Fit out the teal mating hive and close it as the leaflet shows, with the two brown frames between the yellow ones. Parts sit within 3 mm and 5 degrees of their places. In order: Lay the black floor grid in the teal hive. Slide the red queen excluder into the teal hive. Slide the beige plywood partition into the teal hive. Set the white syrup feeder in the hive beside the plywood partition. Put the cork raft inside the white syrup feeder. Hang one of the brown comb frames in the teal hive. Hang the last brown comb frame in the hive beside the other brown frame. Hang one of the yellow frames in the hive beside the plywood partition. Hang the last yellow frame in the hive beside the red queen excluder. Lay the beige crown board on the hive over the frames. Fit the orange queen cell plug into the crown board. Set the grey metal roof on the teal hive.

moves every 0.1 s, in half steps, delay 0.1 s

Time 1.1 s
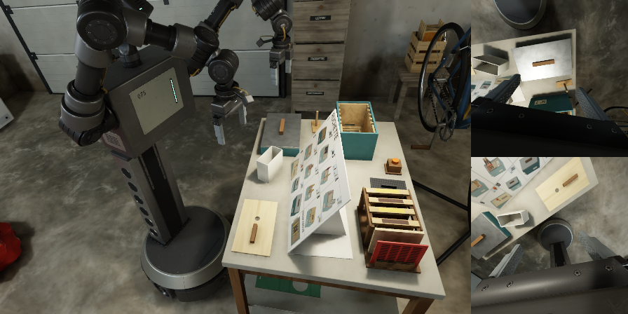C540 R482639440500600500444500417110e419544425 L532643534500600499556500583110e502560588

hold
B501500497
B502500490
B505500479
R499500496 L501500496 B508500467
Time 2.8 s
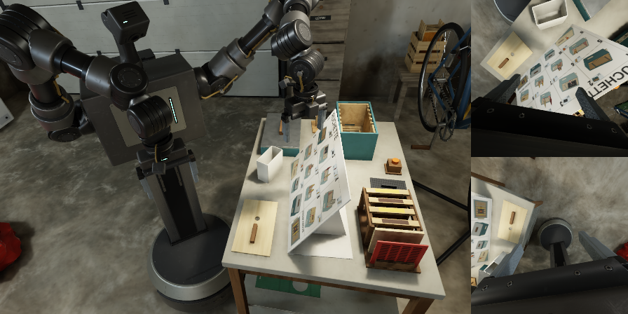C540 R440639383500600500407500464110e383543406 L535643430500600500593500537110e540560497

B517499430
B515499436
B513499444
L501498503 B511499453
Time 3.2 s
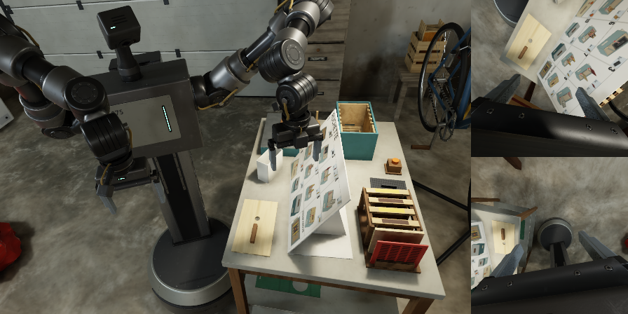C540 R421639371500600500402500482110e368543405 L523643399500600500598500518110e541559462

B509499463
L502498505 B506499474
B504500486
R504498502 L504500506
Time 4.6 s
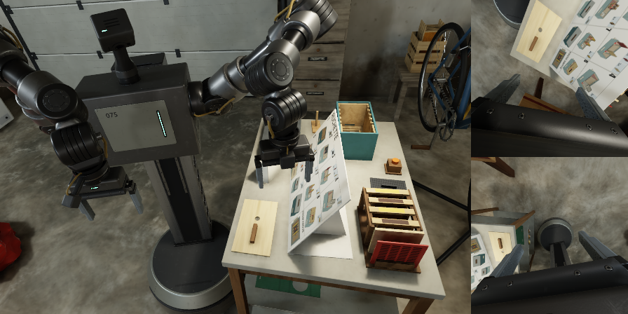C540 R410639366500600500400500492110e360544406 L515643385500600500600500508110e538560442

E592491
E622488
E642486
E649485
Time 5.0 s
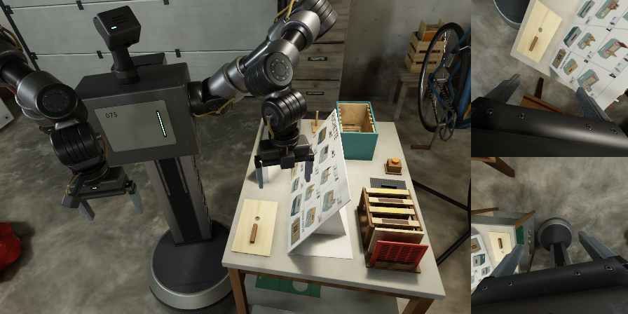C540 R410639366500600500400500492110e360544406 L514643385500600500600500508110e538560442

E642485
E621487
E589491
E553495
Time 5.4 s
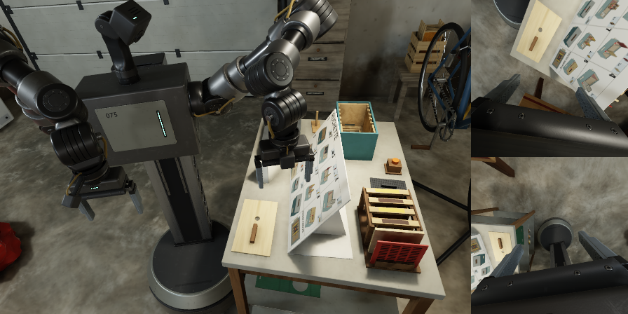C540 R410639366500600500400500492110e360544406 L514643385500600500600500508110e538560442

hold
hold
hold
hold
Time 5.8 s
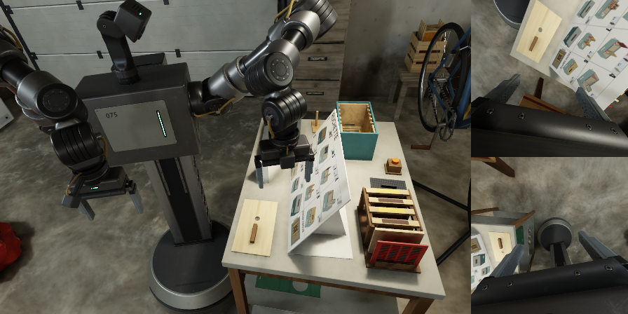C540 R410639366500600500400500492110e360544406 L514643385500600500600500508110e538560442

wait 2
L512498503500498500500
L528494507500494500500
L551490511500486500500
L569486516500478500500e512500535
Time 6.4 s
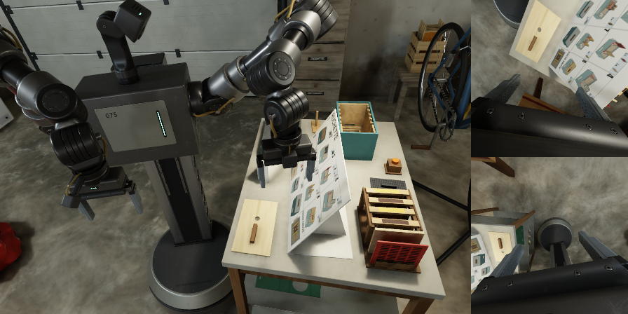C540 R410639366500600500400500492110e360544406 L517643386500600500600500510110e539560444

L587484522500468500500e506492544
L599480523500462500500e496482544
L605480525500456498500e500488538
L607480524500452498500e496488530
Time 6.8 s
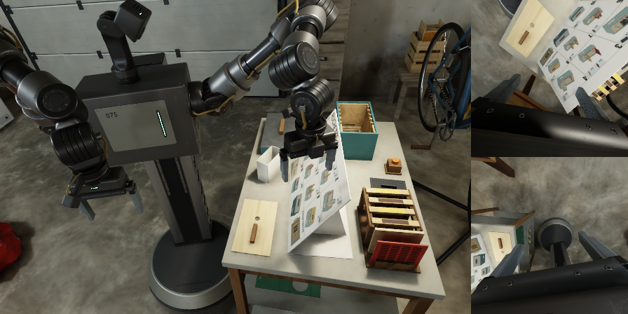C540 R410639366500600500400500492110e360544406 L532640389499600500596501528110e541559451

L607480524502448498500e493490520
L607480524502446498500e495492510
L605478525500450498500e498496502
L605480525500454498500e492492492
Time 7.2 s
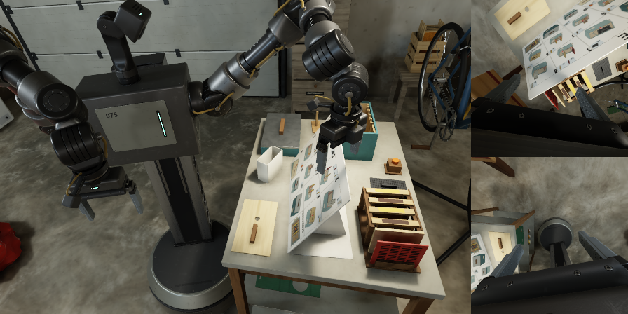C540 R410639366500600500400500492110e360544406 L553636394499600500581501558110e540558456

L605480525500460498500e489492481
L603482523502462498500e492498470
L593484519500466498500
L581490516500470498500
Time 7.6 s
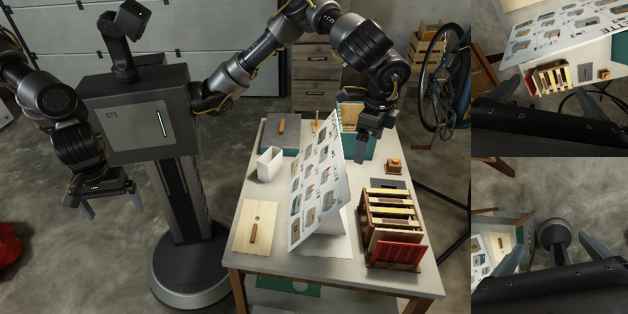C540 R410639366500600500400500492110e360544406 L573632399499600500562501578110e539557453

L559494511500478498500
L538496508500484498500
L518498505
hold
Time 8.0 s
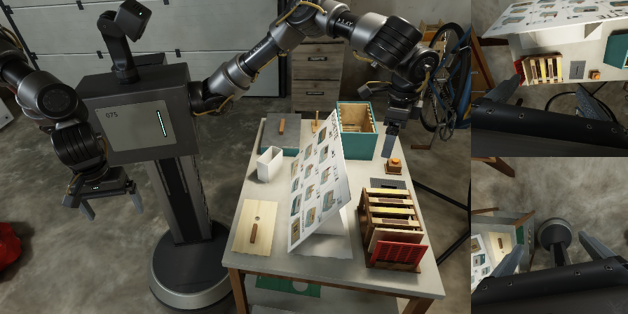C540 R410639366500600500400500492110e360543406 L586631402500600499548501588110e540559448

hold
hold
hold
L506512506502504500460
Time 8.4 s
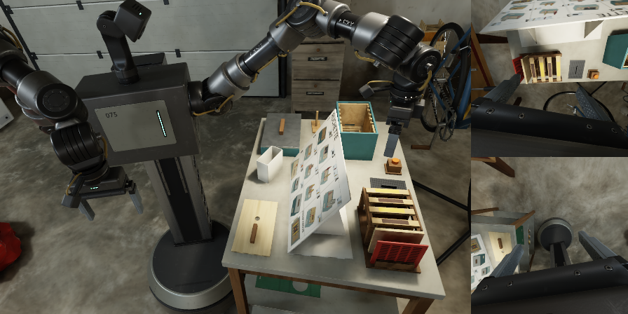C540 R410639366500600500400500492110e360543406 L586631402500600499547500588110e540559448

L511528513502510500460
L521552525500520502460
L530570534498530500465
L538588544500542500500
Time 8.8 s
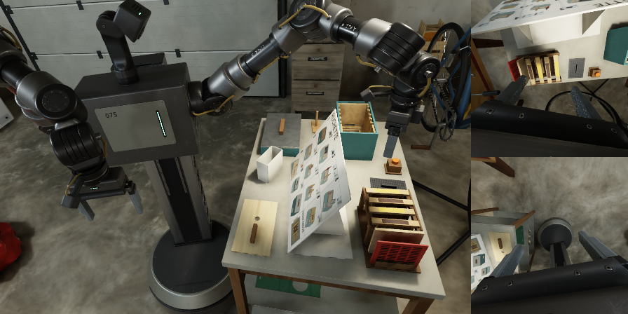C540 R410639366500600500400500492110e360543406 L589638405500600500555500584081e542562450

L541596548500552500500
L543600550500560500500
L541600548500564500500
L541600548500566500500
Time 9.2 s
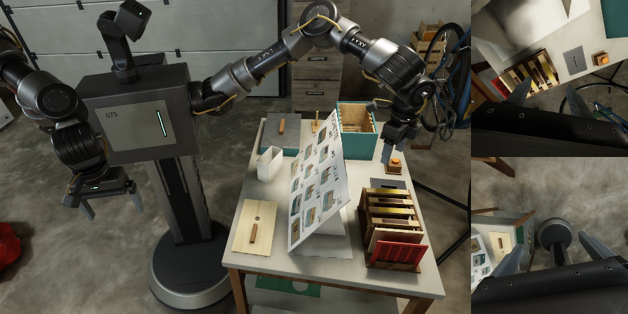C540 R410639366500600500400500492110e360543406 L597656414499600500580501559068e550570456

L541600550500568500500e525544513
L545602550500568498500
L543600550500568498500
L543600548500562500500
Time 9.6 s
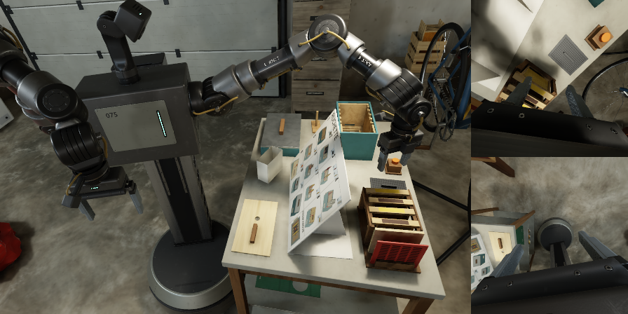C540 R410639366500600500400500492110e360544406 L605676424500600500598500518068e555579459

L543598548498556500500
L538590544498546498500
L532578538500536498500
L523556527500524498500
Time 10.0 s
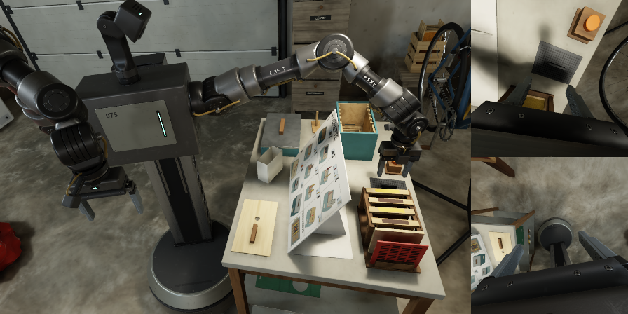C540 R410639366500600500400500492110e360544406 L612695433499600500598501482068e560592459

L517538519500514498500
L508518508
L502506504
L500498500500500500500
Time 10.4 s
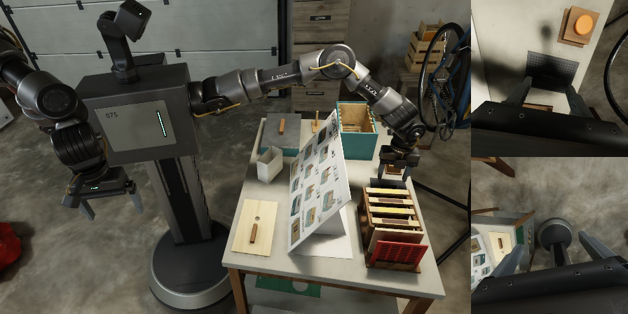C540 R410639366500600500400500492110e360544406 L615702436500600500596500473068e562599459

hold
hold
hold
L500514500
L500530502
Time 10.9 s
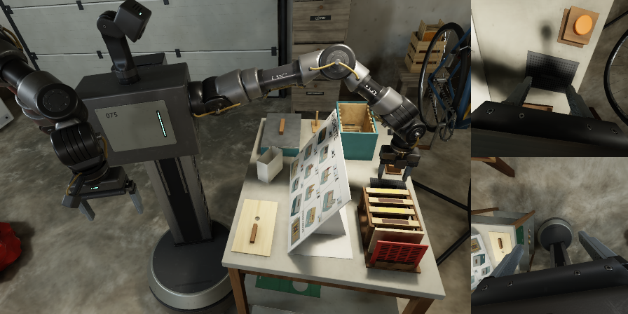C540 R410639366500600500400500492110e360544406 L616701436500600500596500473068e562599459

L500542504
L500542502
L500538500
L498530500
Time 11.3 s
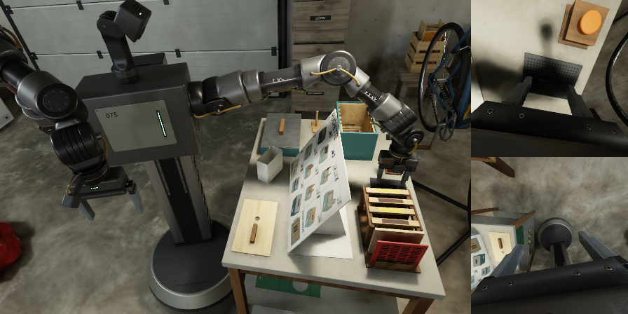C540 R410639366500600500400500492110e360544406 L616708437500600500596500473068e563604459

L500518500
hold
hold
hold
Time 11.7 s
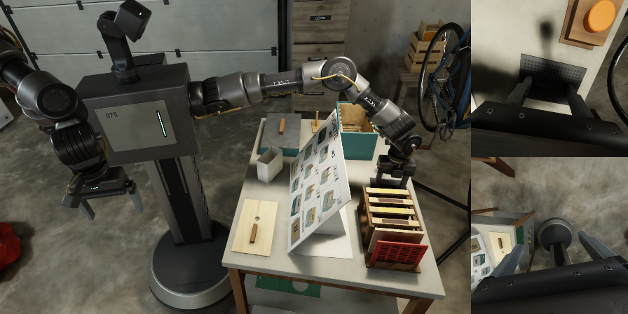C540 R410639366500600500400500492110e360544406 L616712437500600500596500473068e564607458

hold
L498498500500500500460
L498498500500500500460
L500498500500500500460
L500500500500500500460
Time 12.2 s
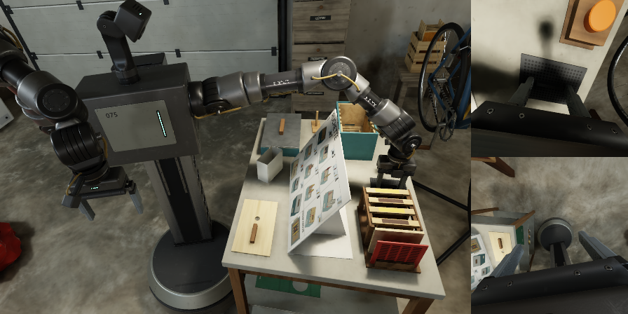C540 R410639366500600500400500492110e360544406 L616712437500600500596500473053e563607459

L500500500500500500460
L498500500500500500490
L500492500500500500490
L500478502500502500490
L500454504500508500500
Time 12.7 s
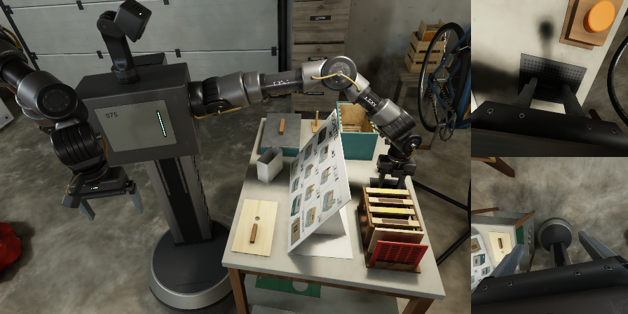C540 R410639366500600500400500492110e360544406 L616712437500600500596500473048e563607459

L498432508500518500500
L495414516500526500500e482422509
L494406530500534500500
L494408542500538500500
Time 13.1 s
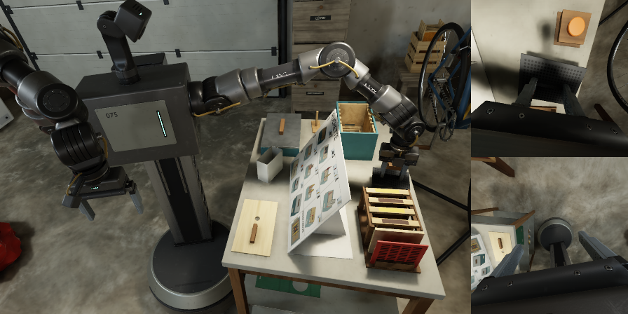C540 R410639366500600500400500492110e360544406 L615699439500600500592500461048e562597460

L493416548500540502500
L493430552500540502500
L493440554500540500500
L493450556500538500500
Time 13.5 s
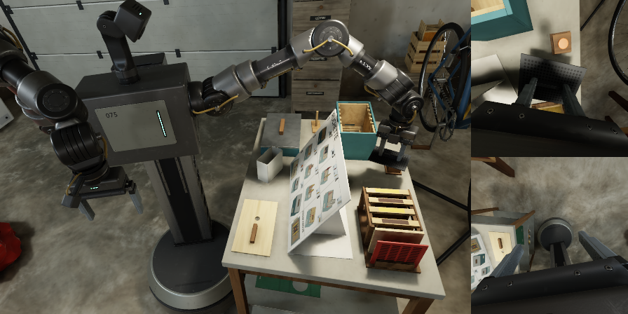C540 R410639366500600500400500492110e360544406 L614683448500600499578500438048e557582465

L491456557502538500500
L491464559502540500500
L491470563500540500500
L491476565500540502500
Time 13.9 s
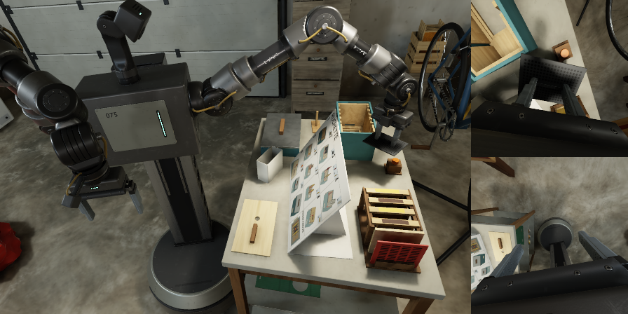C540 R410639366500600500400500492110e360544406 L613675459500600500559500420048e553574469

L492482569500540502500
L490488573500540500500
L488494577500538500500
L488496579500538500500
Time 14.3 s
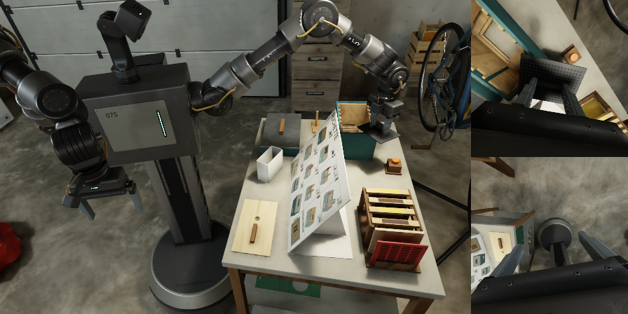C540 R410639366500600500400500492110e360544406 L611672472500600500536500407048e550570474

L488498581500540500500
L488500585500540500500
L489500589500540500500
L489500597500538500500
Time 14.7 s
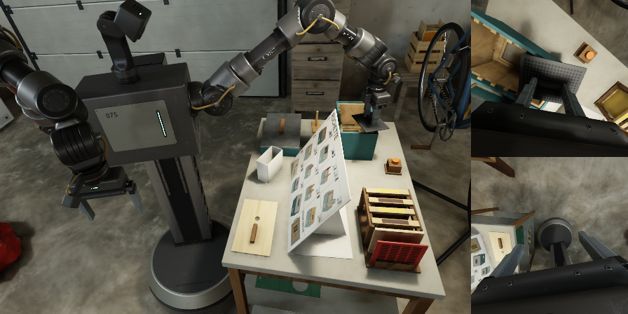C540 R410639366500600500400500492110e360544406 L608672488499600500510500400048e548568480

L487498603500538500500
L487502601500534500500
L487512591502530500500
L489522567502520500500
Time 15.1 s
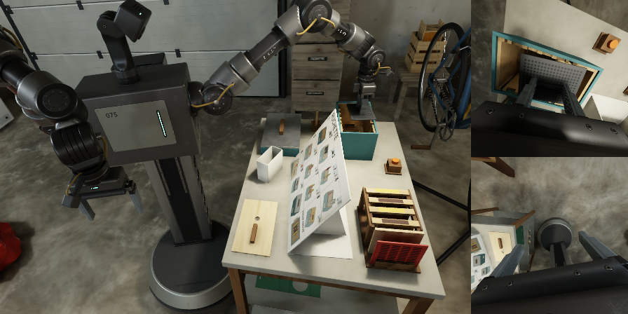C540 R410639366500600500400500492110e360544406 L606673507499600500485499401048e547569488

L494526538
L497522514500502500500
L498512504
hold
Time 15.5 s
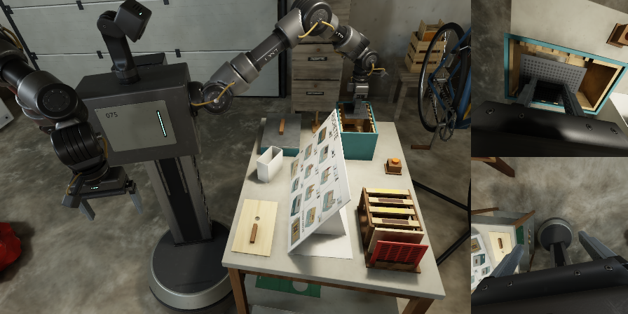C540 R410639366500600500400500492110e360544406 L605677514499600500479500402048e548573492

hold
hold
hold
L500512500
L500528500
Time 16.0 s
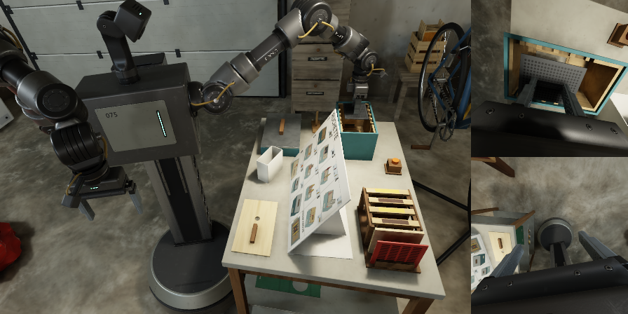C540 R410639366500600500400500492110e360544406 L605677514499600500479500402048e549573492

L500550500500502500500
L500564502
L502572502e524548499
L500574500
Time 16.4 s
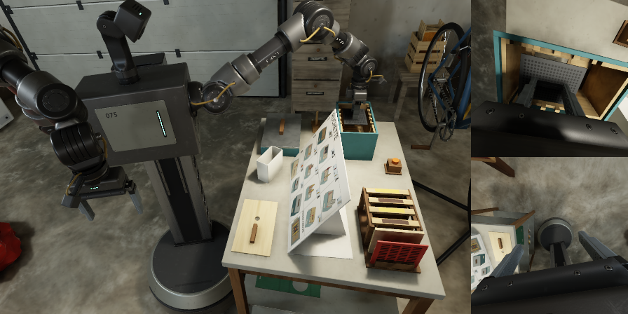C540 R410639366500600500400500492110e360544406 L605685514499600500478500402048e551578493

L500574500
L498574500
L500564500500502500500
L500554500
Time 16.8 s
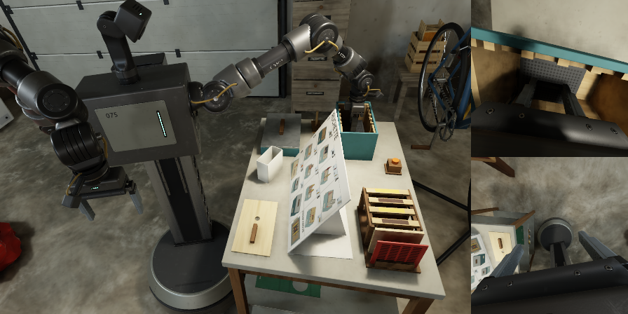C540 R410639366500600500400500492110e360544406 L605700514499600500478500402048e556589493

L500536500
L500524500
L498516500
L498514500
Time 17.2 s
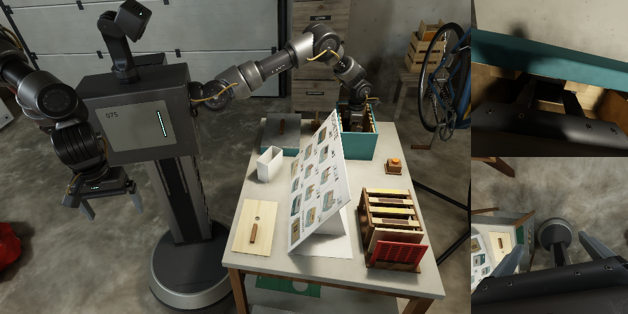C540 R410639366500600500400500492110e360544406 L605708514499600500477500403048e558595494

L498510500
hold
hold
hold
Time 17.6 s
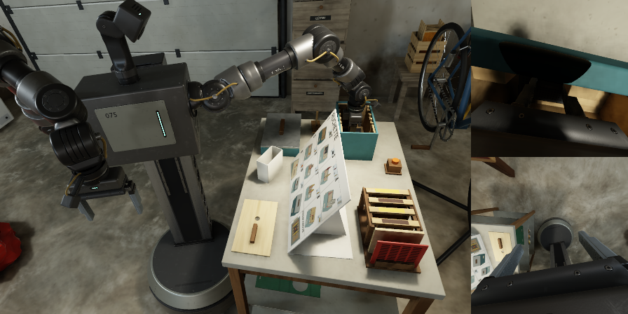C540 R410639366500600500400500492110e360544406 L605710514500600500477500403048e558597494

hold
L498504500
L496504500
hold
hold
L496504500
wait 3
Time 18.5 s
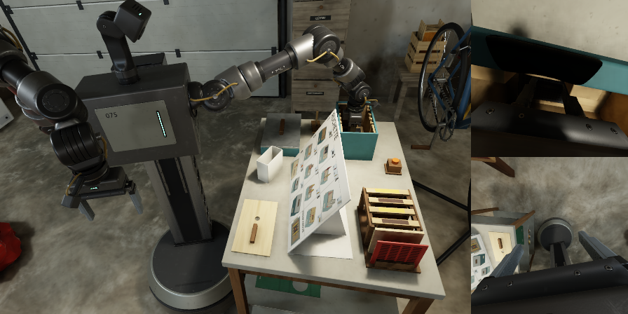C540 R410639366500600500400500492110e360544406 L605710515499600500478500403048e558596494

hold
L498504500500500500510
L498504500500500500508
hold
hold
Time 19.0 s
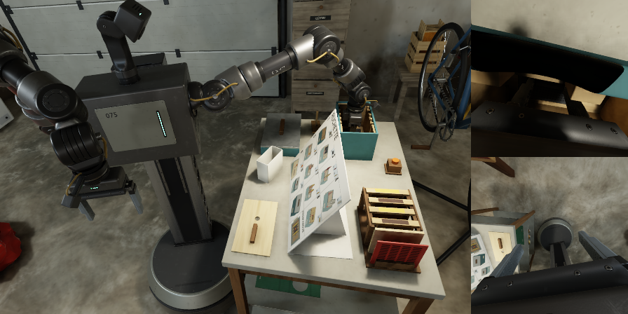C540 R410639366500600500400500492110e360544406 L604711514499600500478500403058e558597494

hold
hold
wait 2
L500482500
L500462500
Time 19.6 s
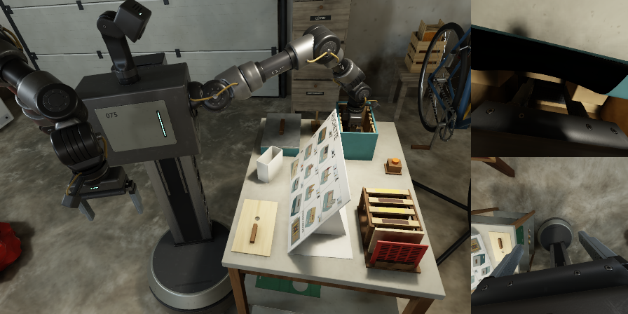C540 R410639366500600500400500492110e360544406 L604711515499600500478500403056e558597494

L498432502
L498414500
L500392500
L500384498500500500463
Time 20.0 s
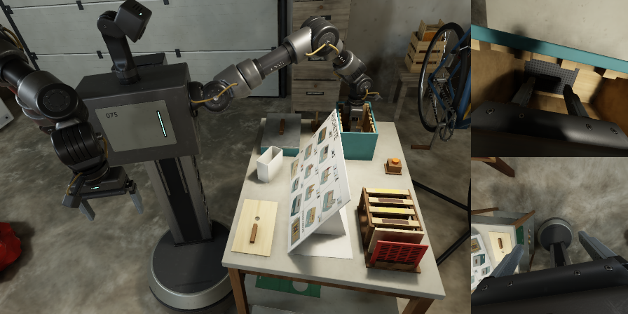C540 R410639366500600500400500492110e360544406 L604700515499600500478500403056e555588493

L498386492
L497400480
L494430452498500500500
L492460422498500498500
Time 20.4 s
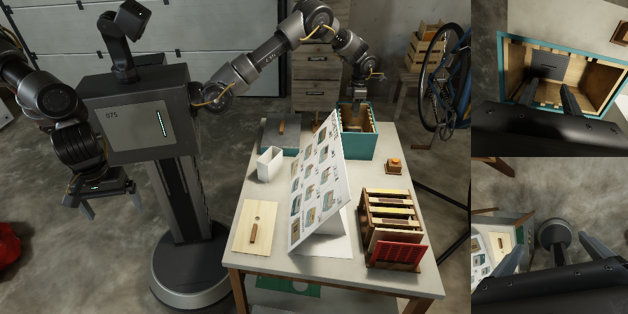C540 R410639366500600500400500492110e360544406 L604678513500600501478500403036e549573490

L489486394
L488496380500500496500
L485500375500500496500
L486498377498500494500
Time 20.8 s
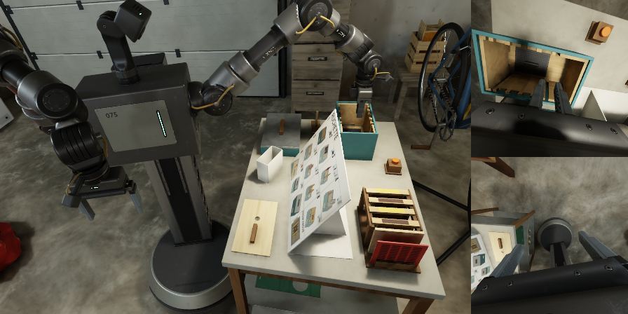C540 R410639366500600500400500492110e360544406 L603673495501600500478500403019e546566481

L486498379498498494500
L484500379498498494500
L486500379498500494500e491486442
L486500377498500494500e491490440
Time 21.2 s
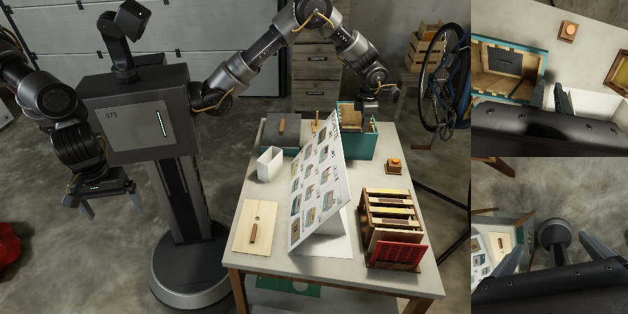C540 R410639366500600500400500492110e360544406 L600673472505600499479501402019e544561471

L488498378498500494500e491492442
L486500377498500492500e491496444
L486500377498500492500e491498442
L486500377498498492500e491502440
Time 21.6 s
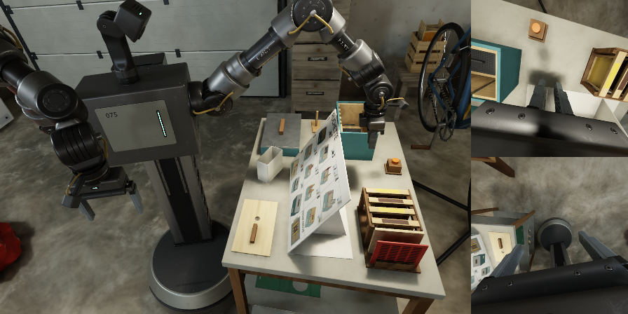C540 R410639366500600500400500492110e360543406 L598673448510600498479500402019e542560459

L488498376498498494500e489506437
L488498376498500494500e489508435
L486500377498500494500e493514442
L486500377498500492500e502520460
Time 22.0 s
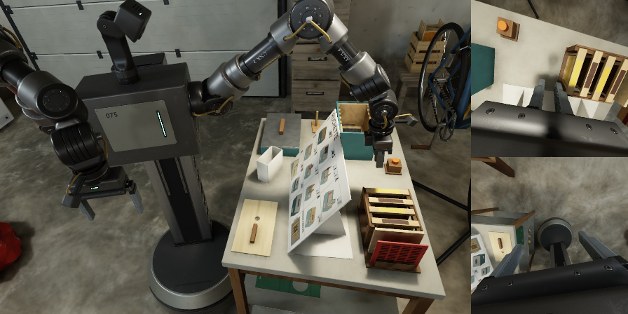C540 R410639366500600500400500492110e360544406 L595673424514599497480500402019e540561447

L486500377498500492500e504524460
L486498379498500492500e504528452
L486498379498500494500e499532442
L485500375498500494500e499538440
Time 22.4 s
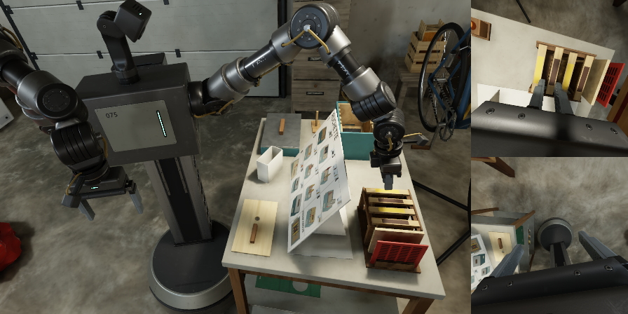C540 R410639366500600500400500492110e360543406 L593673400519598496480500402019e540565437

L486500377498500494500e490540430
L486498379e488544427
L486500391498500496500e482542427
L489498402498500496500e478538433
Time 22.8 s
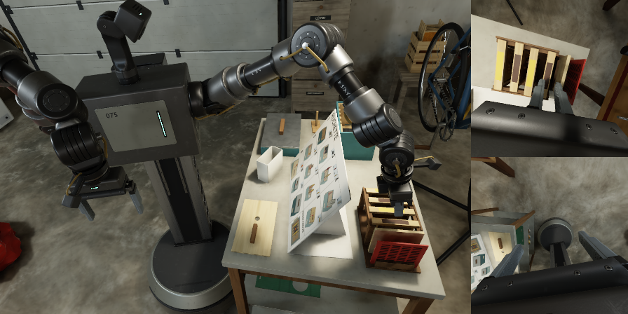C540 R410639366500600500400500492110e360544406 L590673377522597496480500402019e539573424

L490500426e481532449
L494498452e492526468
L497498476e499514486
Le502506496
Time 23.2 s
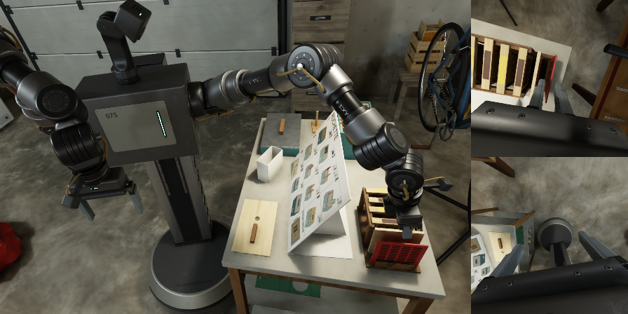C540 R410639366500600500400500492110e360544406 L589673361524597495480500402019e536579414

L500500500
hold
hold
L500514502
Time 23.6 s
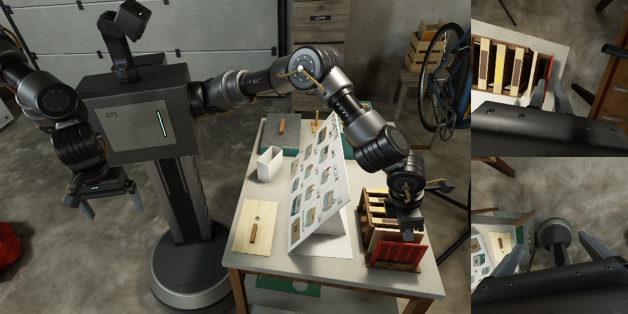C540 R410639366500600500400500492110e360544406 L589673360524597495480500402019e536580413

L500530502
L500544504
L500546502
L500540500
